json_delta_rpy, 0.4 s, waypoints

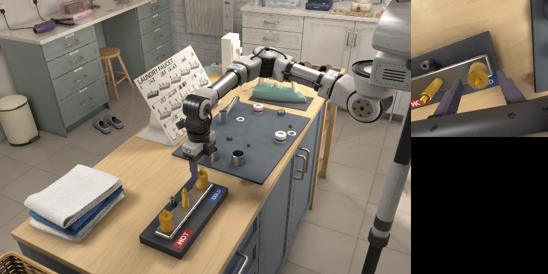R 644 329 113, 0 0 -100, -5 -100 0, 60. Base. Camera 106 1108 838, 46 -70 -54, -85 -52 -5

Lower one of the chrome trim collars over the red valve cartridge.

{"arm": {"position": {"x": 31.1, "y": -76.7, "z": 35.0}, "rotation": {"roll": 0.1, "pitch": -0.1, "yaw": 2.3}}, "base": {"forward": -0.1, "left": 0.0, "turn_left": 0.0}}
